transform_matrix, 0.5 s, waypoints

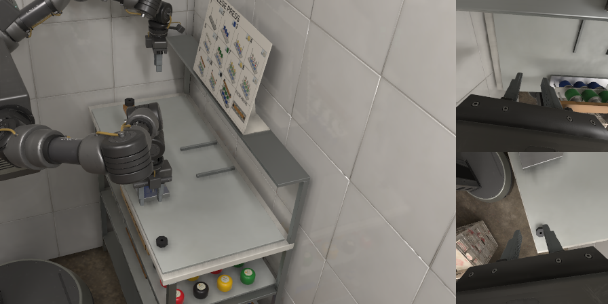R 394 -373 142, 0 1 -100, 100 -10 0, 44. L 637 160 263, 0 0 -100, -24 -97 0, 39. Base. Camera -50 -1458 1219, 43 67 -60, 88 -47 9
right matrix: 0.097 0.995 -0.002 0.394 0.995 -0.097 0.009 -0.373 0.009 -0.003 -1.000 0.142; gripper: 0.044
left matrix: 0.970 -0.244 0.004 0.637 -0.244 -0.970 -0.001 0.160 0.004 0.000 -1.000 0.263; gripper: 0.039
base: 0.000 0.000 0.000

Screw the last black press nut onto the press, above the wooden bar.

right matrix: 0.265 0.964 0.003 0.403 0.964 -0.265 -0.002 -0.439 -0.001 0.004 -1.000 0.083
left matrix: 0.970 -0.244 0.003 0.637 -0.244 -0.970 -0.002 0.160 0.004 0.001 -1.000 0.262
